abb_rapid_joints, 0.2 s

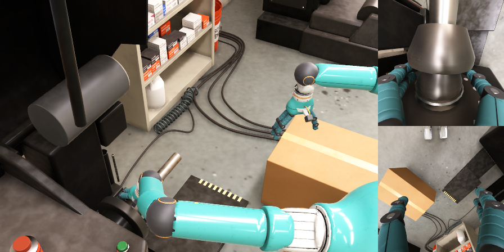R joints 130 34 -73 81 102 -97 -13, 505 46 941, 0 0 -100, 0 100 0, 126, tips 0 -75 146, 12 74 147, -12 74 147. L joints 63 102 -67 90 -105 43 -112, 493 630 706, 29 30 -91, -64 -64 -42, 101, tips 0 60 147, 12 -59 148, -12 -59 148. Torso joints 352. Camera -408 598 1925, 71 -14 -69, -23 -97 -3
T_ROB_R: MoveAbsJ [130.1,34.0,-73.1,80.9,102.3,-96.9,-13.3], vmax, fine, tool0;
T_ROB_R: g_MoveTo 126.1;
T_ROB_R: Set_thumb [0.0,-74.9,145.6];
T_ROB_R: Set_index [11.5,73.6,146.7];
T_ROB_R: Set_middle [-11.5,73.6,146.7];
T_ROB_L: MoveAbsJ [63.4,102.2,-67.1,90.0,-105.2,42.8,-112.0], vmax, fine, tool0;
T_ROB_L: g_MoveTo 101.3;
T_ROB_L: Set_thumb [0.0,59.6,146.7];
T_ROB_L: Set_index [11.5,-58.8,147.8];
T_ROB_L: Set_middle [-11.5,-58.8,147.8];
Set_torso [351.6];

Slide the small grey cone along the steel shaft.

T_ROB_R: MoveAbsJ [130.2,34.1,-73.0,81.0,102.3,-97.0,-13.2], vmax, fine, tool0;
T_ROB_L: MoveAbsJ [67.0,102.0,-71.4,89.5,-105.2,41.8,-111.8], vmax, fine, tool0;
T_ROB_L: g_MoveTo 100.6;
T_ROB_L: Set_thumb [0.0,58.2,146.2];
T_ROB_L: Set_index [11.5,-57.7,147.2];
T_ROB_L: Set_middle [-11.5,-57.7,147.2];
